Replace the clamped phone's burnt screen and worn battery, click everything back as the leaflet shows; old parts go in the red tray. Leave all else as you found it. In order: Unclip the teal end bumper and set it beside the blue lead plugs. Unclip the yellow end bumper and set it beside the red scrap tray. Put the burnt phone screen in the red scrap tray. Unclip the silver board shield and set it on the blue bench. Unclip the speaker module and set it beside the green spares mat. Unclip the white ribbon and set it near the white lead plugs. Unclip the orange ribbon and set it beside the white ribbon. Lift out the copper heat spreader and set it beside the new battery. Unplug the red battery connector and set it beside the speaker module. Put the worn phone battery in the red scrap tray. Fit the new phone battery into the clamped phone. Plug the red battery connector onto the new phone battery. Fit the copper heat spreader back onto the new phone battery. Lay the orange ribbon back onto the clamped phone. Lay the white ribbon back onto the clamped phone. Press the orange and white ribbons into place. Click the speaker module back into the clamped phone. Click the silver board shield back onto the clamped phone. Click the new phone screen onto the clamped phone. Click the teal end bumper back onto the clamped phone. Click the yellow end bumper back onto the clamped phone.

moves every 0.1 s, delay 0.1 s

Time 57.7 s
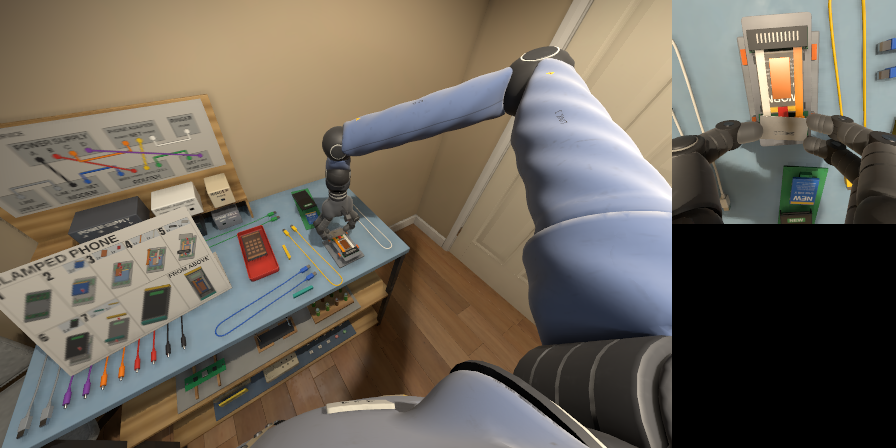C545 R499661400498600499407498463049t500464661i515535664m485535663e597533383 E485545

R499497499m500498499
R499496499t500503499i500498499
R499494499m500497498
R499492498t500504498i500497499m500496498
R499490498t500505498
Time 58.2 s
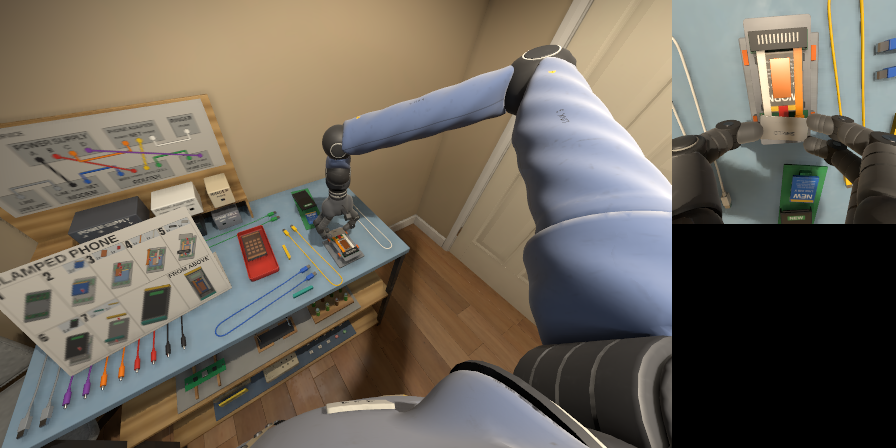C545 R499660400498600499407498463049t500464661i515535663m485535663e597532383 E485545

R499487499i500496498m500495498
R499488500t500506497i500495498e499494499
Rt500507497m500494498e500494499
hold
hold
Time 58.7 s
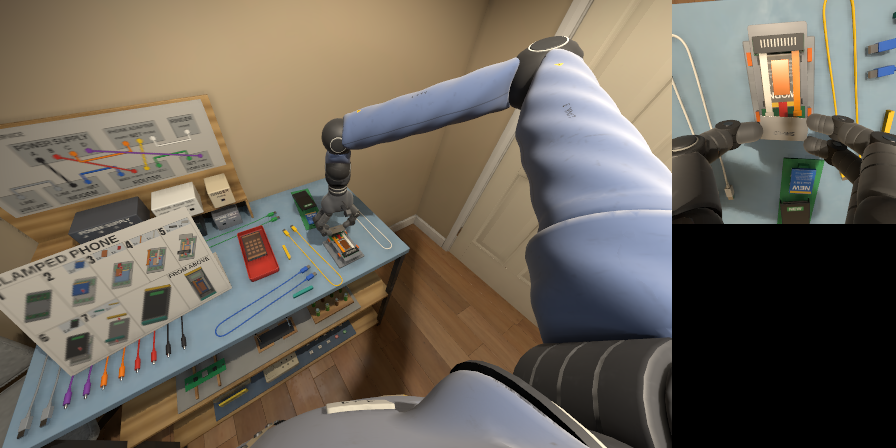C545 R499656400498600499407498463049t500464661i515535663m485535662e597529382 E485545

Rt500509497i500494498m500493498
R502498499500503500500t500508497m500494498
R505498498500508500500t500507497i500495498
R509499498501514500500t500506497m500495498
R514499499501521500500t500505498i500496499
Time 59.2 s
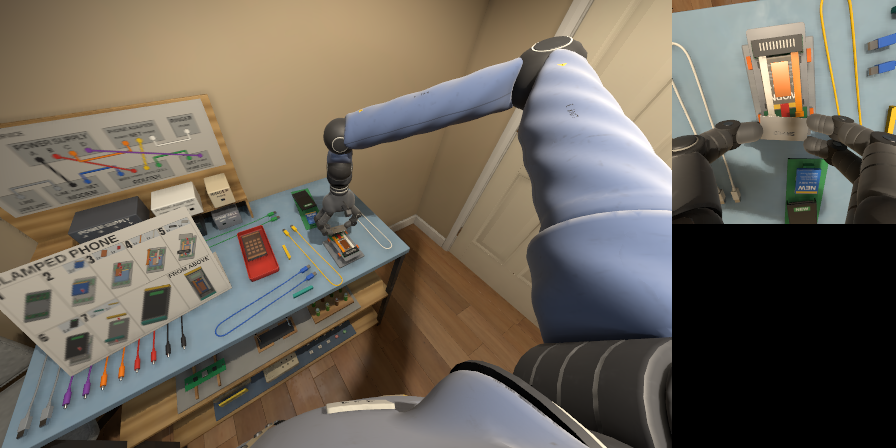C545 R500656400498600499405498470049t500464661i515535663m485535662e599529381 E485545

R519499499500526500500m500496499
R521499498500529500500i500497499e520508493
R521499498500530500500e521506492
R521498498500531500500e522505491
R521499499500531500500e521507491
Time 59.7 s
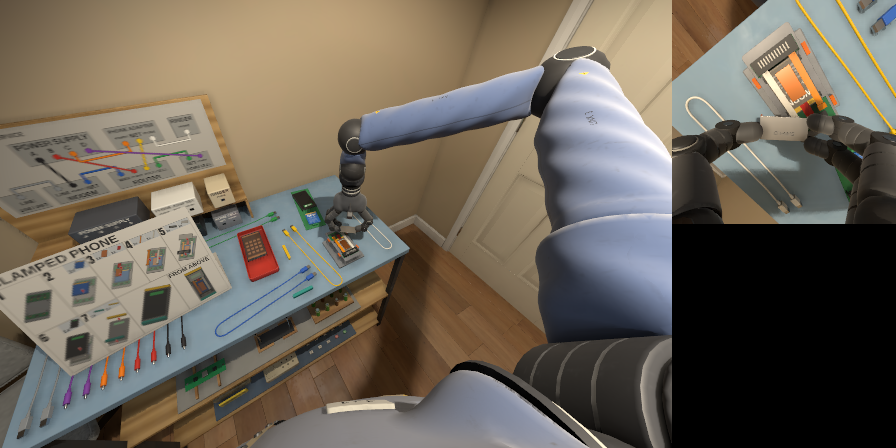C545 R510656399498600500402498519049t500464661i515535663m485535663e608532378 E485545

R520500499500531500500e519509492
R519501498500530499500t500504499e517509493
R518502498500530499500e516507493
R515504499501530500500e516510493
R513506499501531500500e514510494
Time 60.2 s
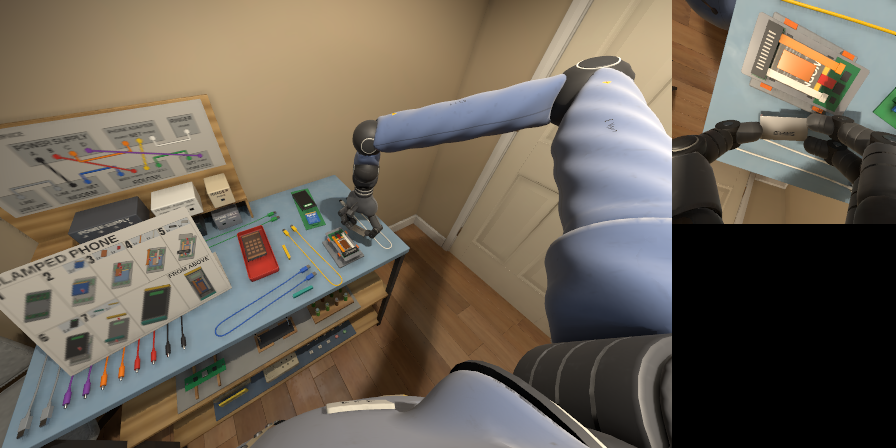C545 R521657399499600501427499569049t500464661i515535663m485535662e618535374 E485545

R514514499500525500500e512513495
R515525499500514500500e511518496
R513529499501506500500e509519497
R507525498e504516499
R502518498e502512500
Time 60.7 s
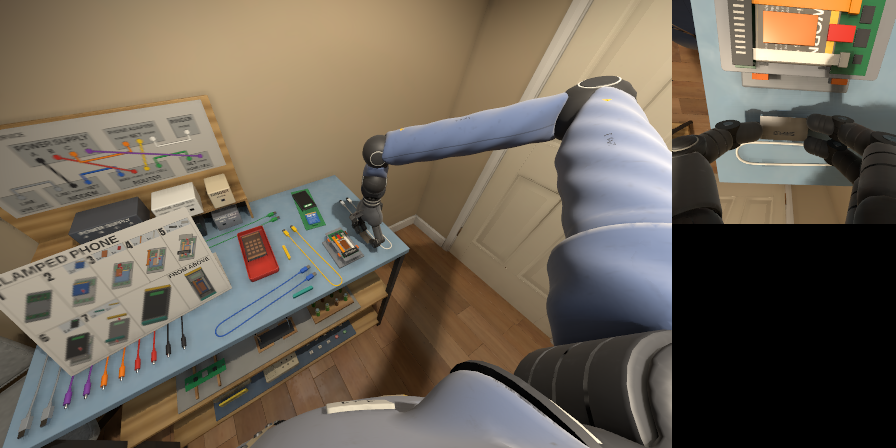C545 R528669399499600502452498588049t500464661i515535663m485535662e623542371 E485545

R499512499500499500500
R499507499
hold
hold
hold
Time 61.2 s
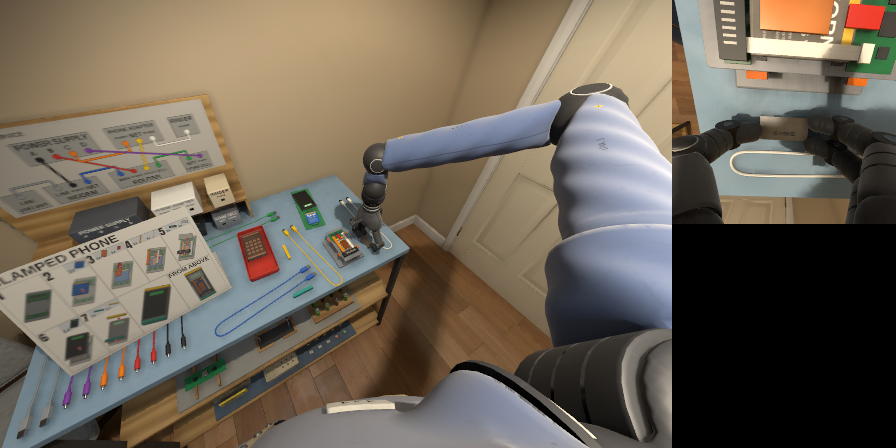C545 R528673399499600502451498587049t500464661i515535662m485535663e623545372 E485545

R500499499t500502499i500499500m500498499
R500498499t500500501i500499500m500499500
Rt500498503i500502503m500502503
R499497499i500503504m500503504
R499494499m500502503
R499490499
R499487499t500499501
R499487498
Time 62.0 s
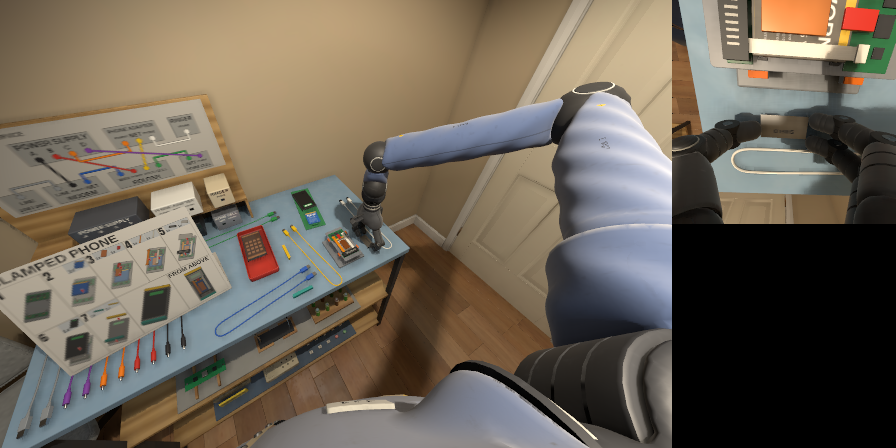C545 R528671399499600502451498587054t500462664i515539666m485538666e623544371 E485545

R499491498t500499500
Rt500499500m500501500
hold
hold
R499491498t500508494i500492494m500492494
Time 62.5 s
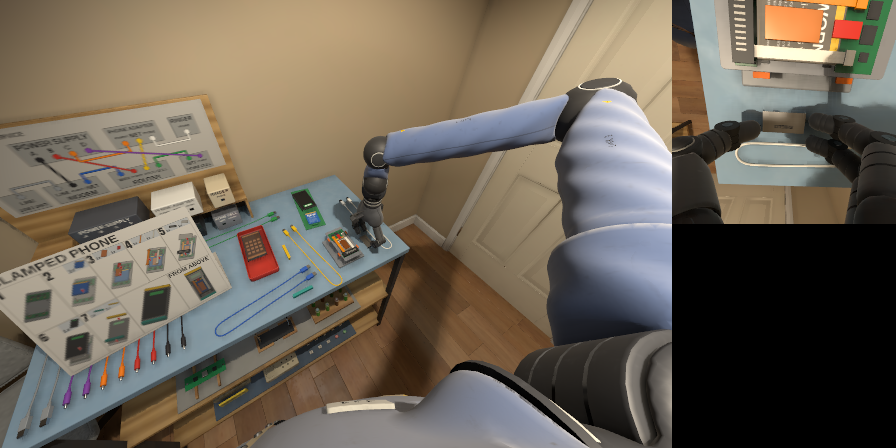C545 R528668399499600502451498587056t500460665i515539666m485538666e624543371 E485545

R498482497t500512494i500488494m500488494
R493473491501501500500i500489495m500489495e501487498
R486471483502501501500i500493498m500492498e498486499
R477478472503500502500i500494500m500495500e493491502
R473488465503500502500t500502500i500495500m500495500e490496505
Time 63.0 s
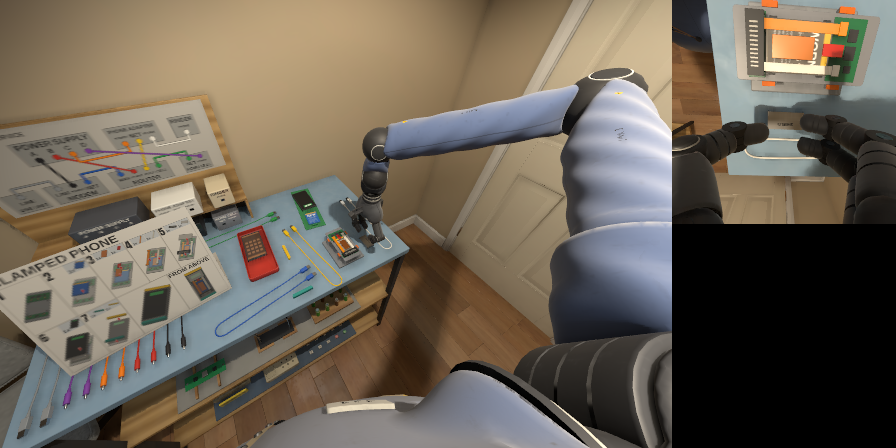C545 R525659396499600503452497588032t500472659i515526660m485526660e624538370 E485545

R472495463503500502500t500507500i500495500m500495500e485500508
R473498466503500502500t500504499i500499499m500499499e485502509
R480502475t500508497i500496498m500496498e489503507
R487504484501500501500t500499500i500499500m500499500
R494503492t500503499i500495499m500495499
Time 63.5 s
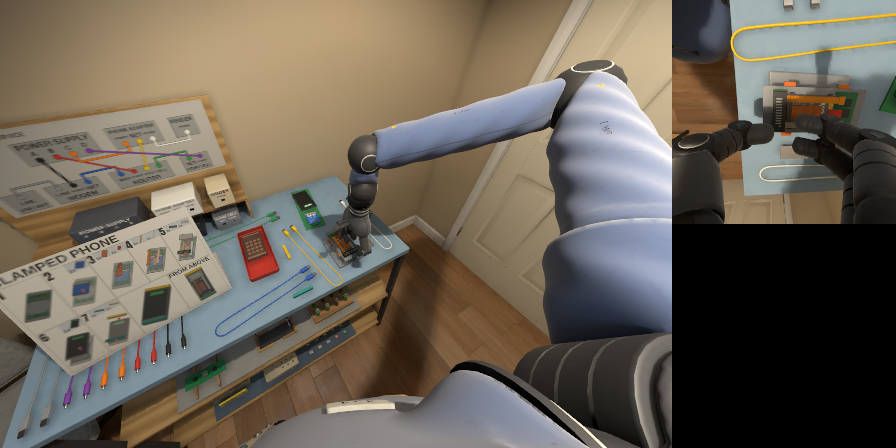C545 R512657380496600509452490587020t500478657i515521659m485521659e616536375 E485545

Rt500500502i500500501m500500501
Rt500504499i500497499m500498499
Rt500500501i500502501m500502501
R499500498t500499501
R499505497i500502501
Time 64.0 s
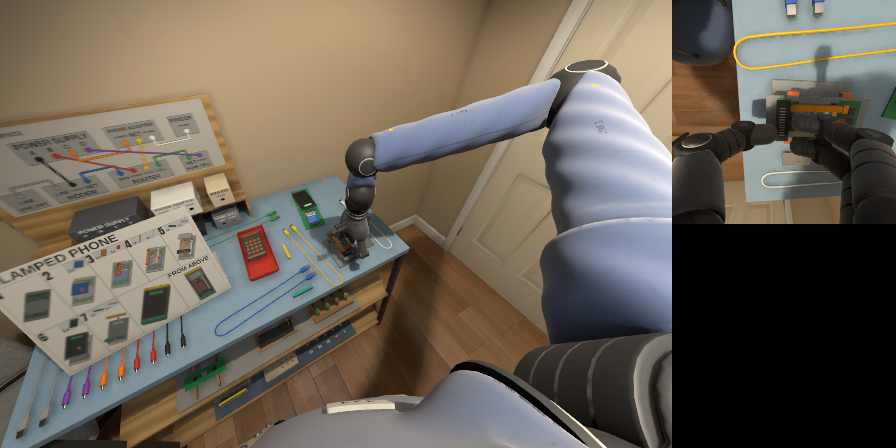C545 R511657378495599509452490587015t500480658i515518659m485518659e615537376 E485545

R500510497
R500512498
R500510498
R500506498
hold
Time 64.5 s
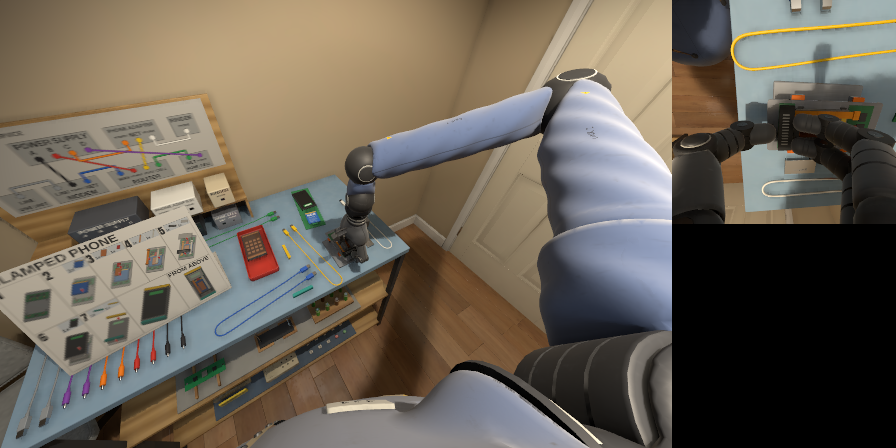C545 R511663377495600509452490587018t500479659i515519660m485520660e614540376 E485545

hold
Rt500505500i500496500m500496500
Rt500506500i500495500m500495500
R499499499500499500500i500500501m500500501
Rt500499499i500500499m500500499
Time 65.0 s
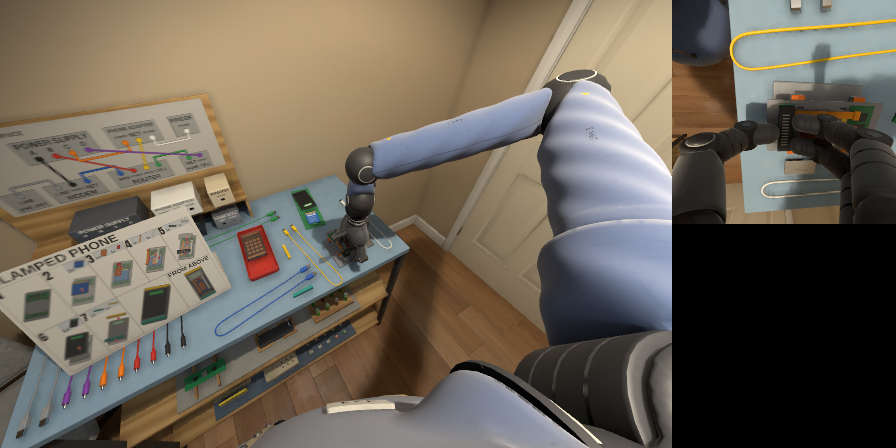C545 R511663378495599509452490587011t500484659i515518660m485518660e615541376 E485545

Rt500500499i500498499m500498499
Rt500500499
Rt500501499i500497499m500497499
R500499498t500501499
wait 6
R500498498
R500496498
hold
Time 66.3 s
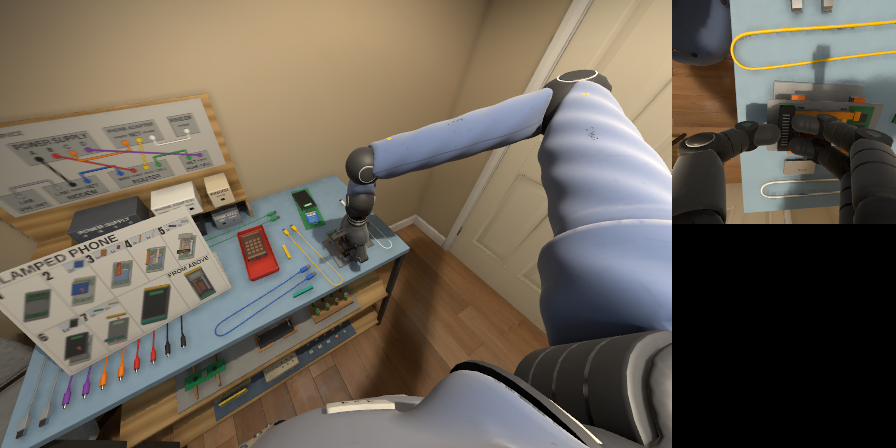C545 R511663377495599509451490587010t500484657i515517660m485517660e615540376 E485545

R499495499t500501500
R499495499i500498499
R499495499
hold
Rm500498500
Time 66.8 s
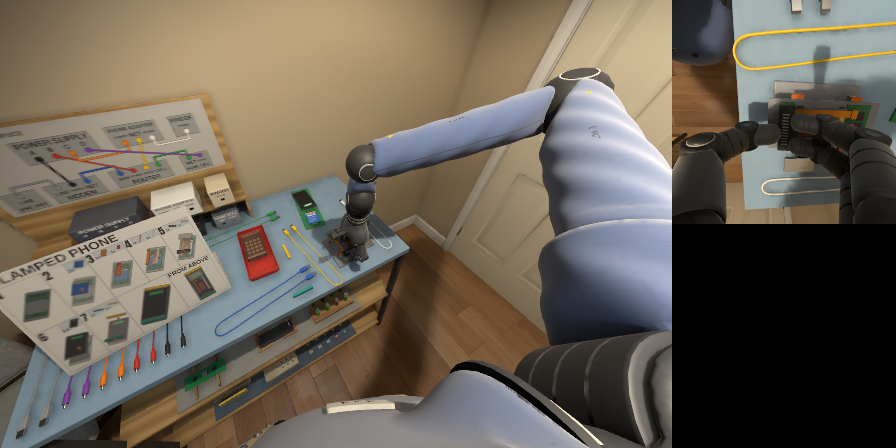C545 R511661377495599509451490587009t500484657i515517659m485517659e615540376 E485545

hold
Ri500498500
Ri500499500
R499502499t500501500m500499500
R499504499t500499500i500501500m500501500
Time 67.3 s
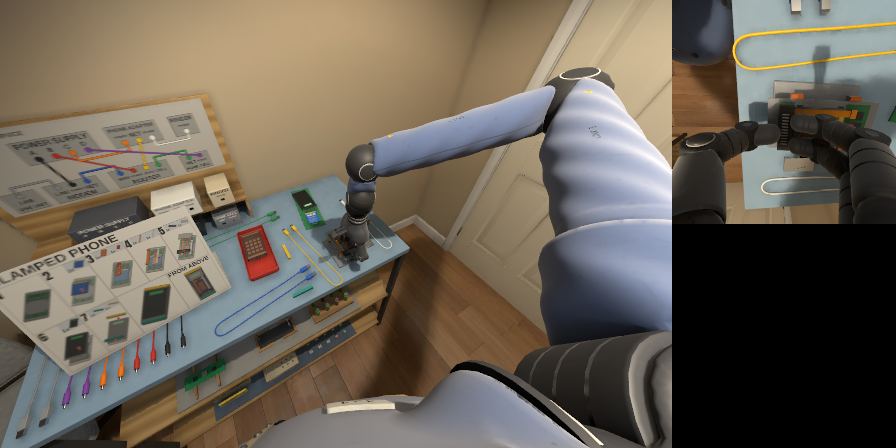C545 R511661377495599509451490587009t500484658i515516660m485516660e615540376 E485545

R500503499t500498500i500503500m500503500
Rt500496500i500504500m500504500
Rt500495500i500506500m500505500
Rt500487501i500513500m500513500
Rt500482504i500519507m500519506
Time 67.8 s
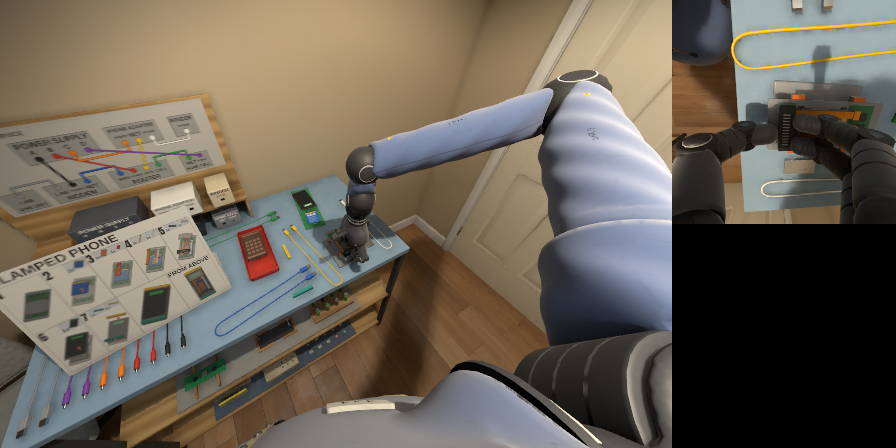C545 R511662377495599509451490587017t500481658i515520660m485520660e615541376 E485545

R499498498t500483506i500515506
R499493498i500510506
R499489500i500509504m500508504
R499485500500496500500i500504502m500504502e505490496
R499484498500489499500i500501500m500501500
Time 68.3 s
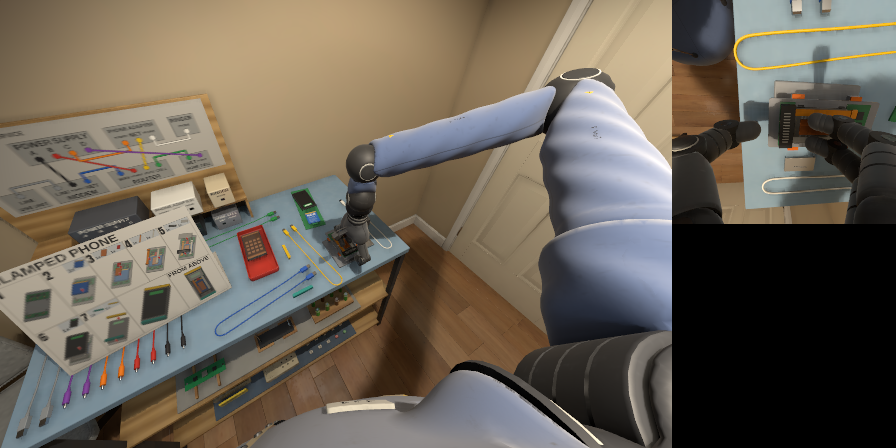C545 R511660377495599509451490587056t500460664i515539666m485539666e615539376 E485545

R500488497500481498500i500499499m500499499
R500494498499474498500
R500498499499471498500m500499500
R500499499499471498500e505498498
R500499499500471498500
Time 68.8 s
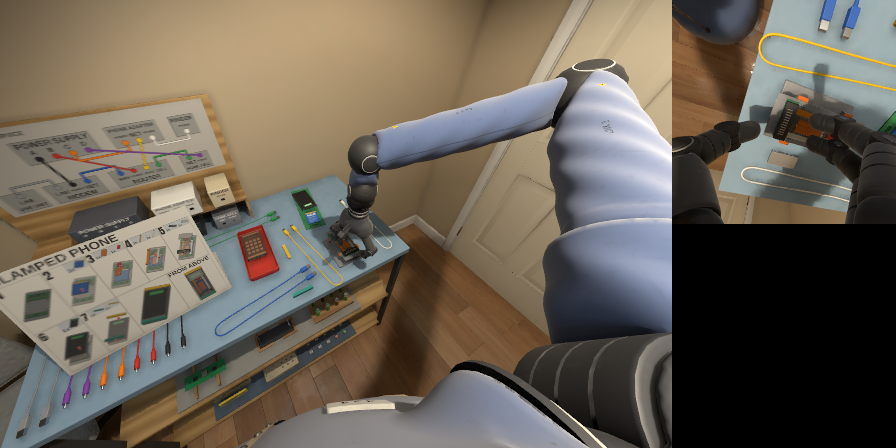C545 R511656377494600506424491564056t500460664i515539666m485539666e617536375 E485545

R499499499500470498500
R500499498499470498500
R500498499499470498500e501497499
R500499499500471498500
R499499498500471498500
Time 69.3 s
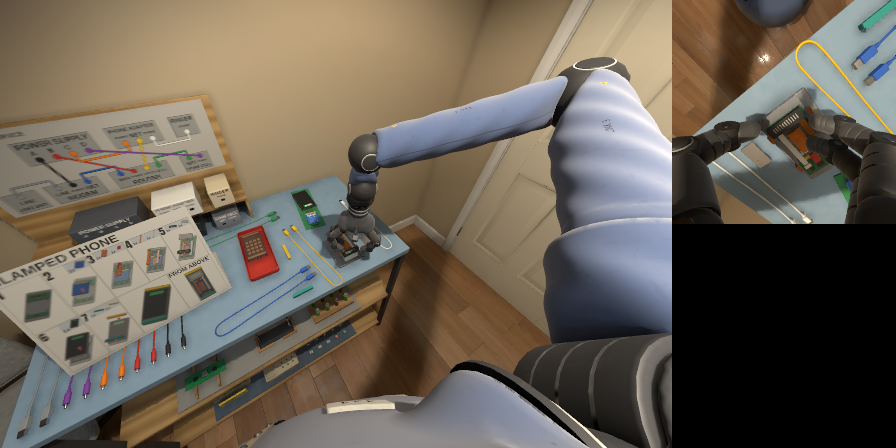C545 R512656377494600503401494515056t500460664i515539666m485539666e617535374 E485545

R499498498500470498500e497497501
R500498499499470498500
R500498499499472498500
R500499498500475498500
R499499499500481498500e495496502
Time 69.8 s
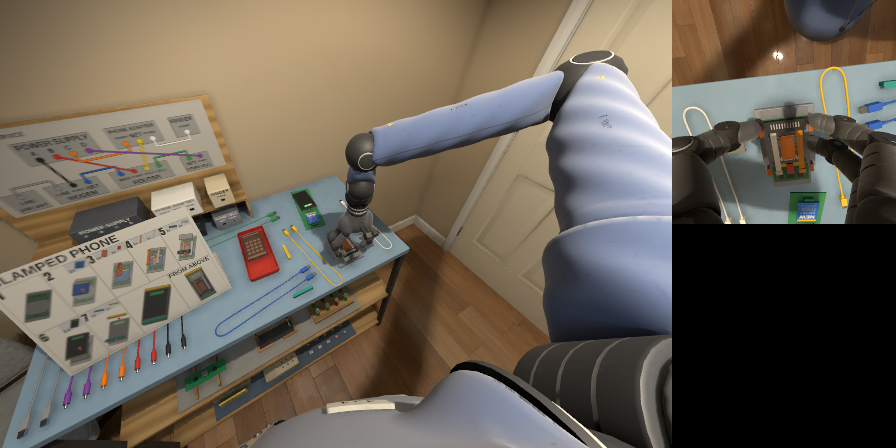C545 R512656377497600499407497463056t500460664i515539666m485539666e614533375 E485545

R499499499500487499500
R499499499500493499500
hold
hold
R500503499500500500500
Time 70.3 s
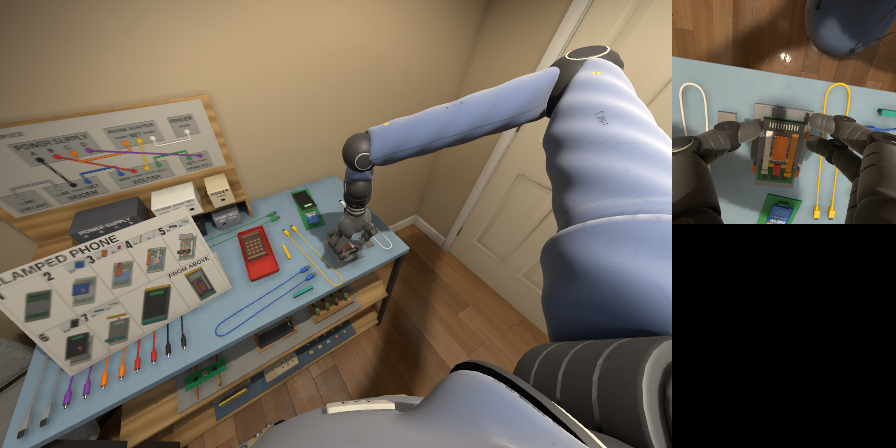C545 R512656377499600499417498444056t500460664i515539666m485539666e612532376 E485545

R500507499
R500508499
R499506499
R499506499
R499505498
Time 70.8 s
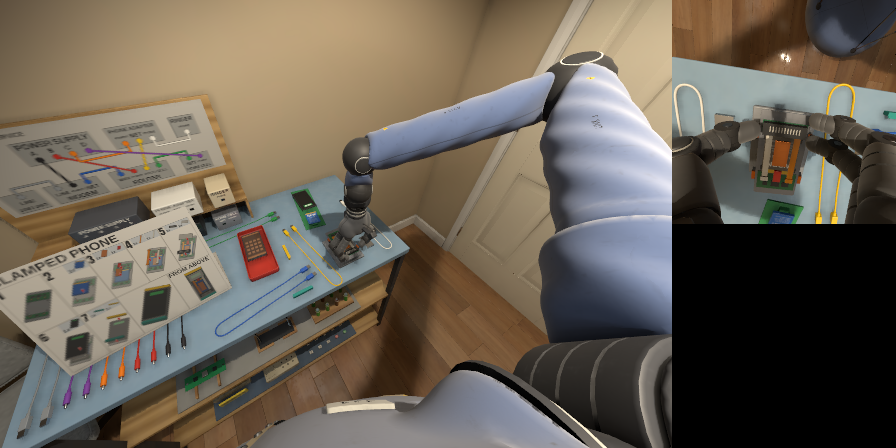C545 R512660377499600499417498444056t500460664i515539666m485539666e612534377 E485545

R499503498
hold
hold
hold
Rt500508495i500491494m500492494
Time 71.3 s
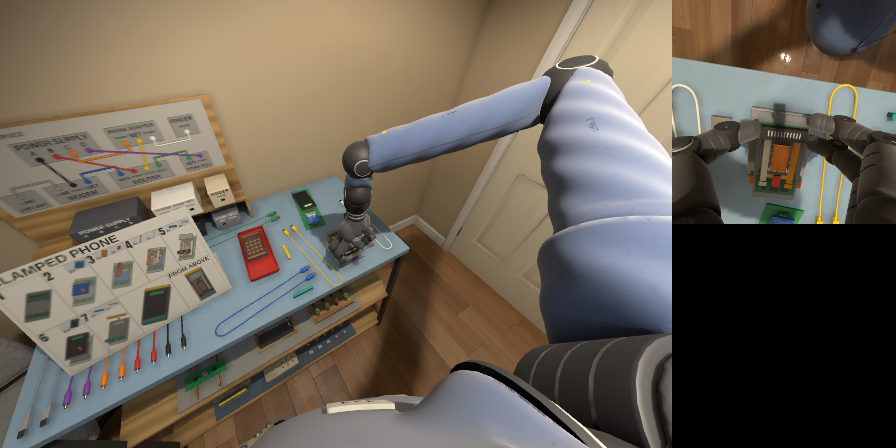C545 R512662376499600499417498444056t500460664i515539666m485539666e612535377 E485545

Rt500504499i500499500m500499500
Rt500502501i500499501m500499501
Ri500501502m500499502
Rt500502499i500498499m500498499
Rm500498499
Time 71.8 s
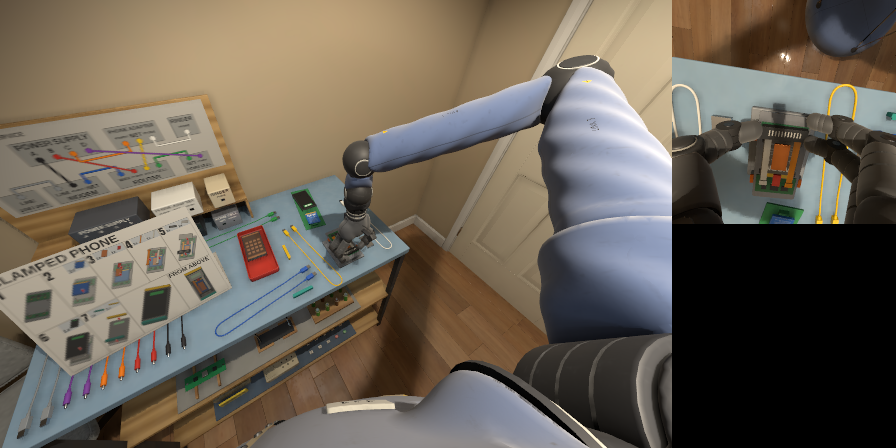C545 R512661377498600499417498444050t500463664i515536665m485536665e612535377 E485545

Rt500503498
Rt500504498i500498499m500497499
hold
Rm500496499
R499499499i500499499m500495498
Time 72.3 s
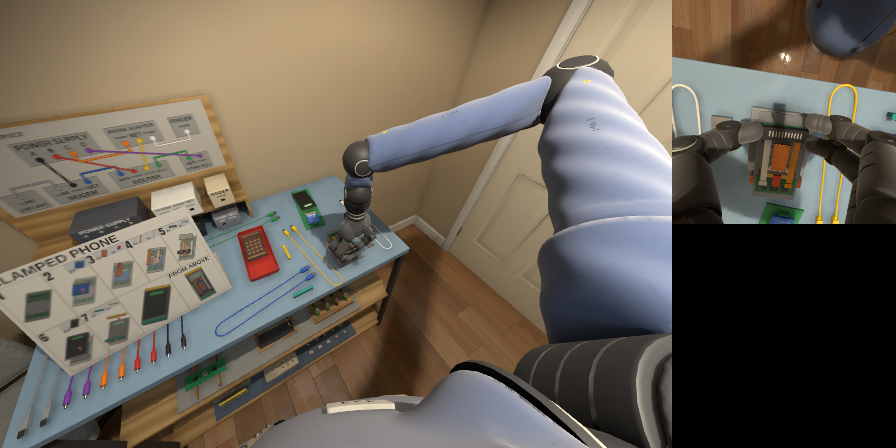C545 R512662376498600499417498444048t500464662i515533663m485537664e612535377 E485545

R499498499
Ri500499499
R499497499t500504498
R499496499m500495497
R499494499
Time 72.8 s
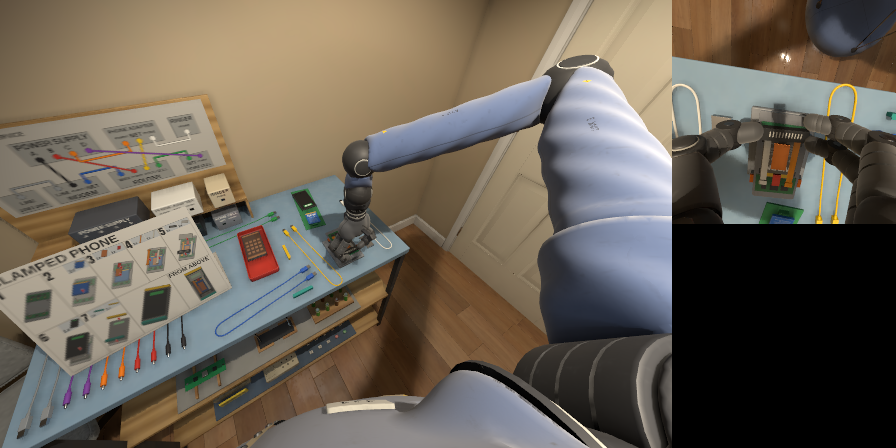C545 R512661377499600499417498444047t500464661i515532662m485537664e612535377 E485545

R500493499
R500490499
R499487499
R499488499
Ri500499499m500493498
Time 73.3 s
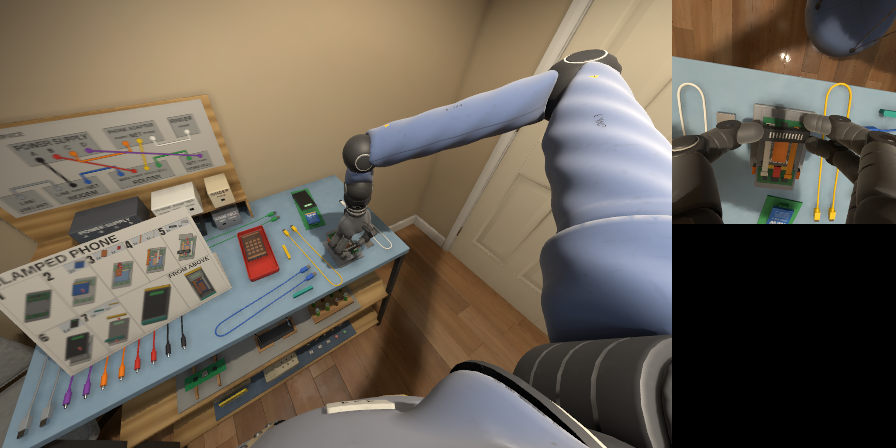C545 R512657377498600499418498444047t500465660i515532662m485537663e612533376 E485545

hold
hold
Rt500504497i500499497m500491495
R498499503e499498500
R496498512
R494498525t500504499m500493496
